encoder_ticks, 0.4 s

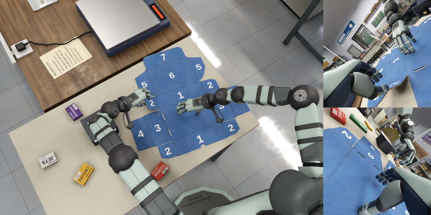R joints 101 22 46 88 3 -11 -85, 530 -3 21, 6 15 -99, 31 94 16, 72, tips 13 -3 105, 18 82 105, 3 82 105, -10 82 102. L joints 97 20 1 46 -65 -24 -40, 621 163 77, 11 -38 -92, -40 83 -39, 18, tips 15 -25 104, 18 -56 105, 3 -56 105, -10 -56 102. Torso joints 744. Base. Camera 148 282 1210, 35 -14 -93, -32 -95 3
3197,2293,2568,3048,2082,1922,1077,72,13,-3,105,18,82,105,3,82,105,-10,82,102,3154,2276,2064,2574,1306,1777,1588,18,15,-25,104,18,-56,105,3,-56,105,-10,-56,102,744,0,0,2048

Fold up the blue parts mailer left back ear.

3155,2302,2566,3031,2044,1923,1051,58,13,9,106,18,82,106,3,82,105,-10,82,102,3003,2308,2189,2398,1310,1684,1592,20,12,-23,104,18,-55,105,3,-55,105,-10,-56,102,743,0,0,2049
